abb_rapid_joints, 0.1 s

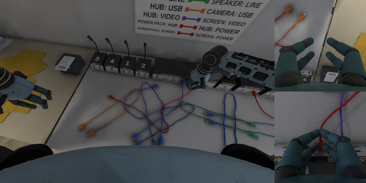R joints 79 64 -96 101 82 -75 -41, 458 -312 40, 0 0 -100, 20 98 0, 0, tips 19 -5 130, 19 4 131, -19 10 130, -19 -10 130. L joints 125 108 -112 139 -89 105 123, 288 369 190, 1 0 -100, 0 100 0, 27, tips 18 21 131, 19 -22 131, -19 -21 131, -19 21 131. Torso joints 666. Base. Head 0 60. Camera 115 1 570, 50 0 -87, 0 -100 0
T_ROB_R: MoveAbsJ [78.9,64.5,-96.4,101.1,81.9,-74.7,-40.8], vmax, fine, tool0;
T_ROB_R: g_MoveTo 0.0;
T_ROB_R: Set_thumb [18.5,-4.9,129.8];
T_ROB_R: Set_index [18.6,4.5,131.1];
T_ROB_R: Set_middle [-18.6,10.4,130.3];
T_ROB_R: Set_ring [-18.6,-10.4,130.4];
T_ROB_L: MoveAbsJ [124.5,108.0,-112.2,139.0,-88.7,104.7,123.1], vmax, fine, tool0;
T_ROB_L: g_MoveTo 26.6;
T_ROB_L: Set_thumb [18.4,21.3,131.0];
T_ROB_L: Set_index [18.6,-21.6,130.8];
T_ROB_L: Set_middle [-18.6,-21.4,131.3];
T_ROB_L: Set_ring [-18.6,21.3,131.1];
Set_torso [666.2];
Set_base [0.0,0.0,0.0];
Set_head [-0.1,60.1];

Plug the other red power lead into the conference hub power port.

T_ROB_R: MoveAbsJ [78.9,63.3,-96.1,99.1,81.9,-74.5,-41.6], vmax, fine, tool0;
T_ROB_R: Set_thumb [18.5,25.6,107.6];
T_ROB_R: Set_index [18.6,-39.0,89.1];
T_ROB_R: Set_middle [-18.6,-33.7,92.5];
T_ROB_R: Set_ring [-18.6,33.7,92.6];
T_ROB_L: MoveAbsJ [124.5,107.6,-112.4,138.8,-88.6,104.5,123.2], vmax, fine, tool0;
T_ROB_L: g_MoveTo 26.8;
T_ROB_L: Set_thumb [18.4,22.1,131.4];
T_ROB_L: Set_index [18.6,-21.1,131.3];
T_ROB_L: Set_middle [-18.6,-21.7,131.4];
T_ROB_L: Set_ring [-18.6,21.9,131.5];
Set_base [0.1,-0.2,0.0];
Set_head [-0.1,60.0];
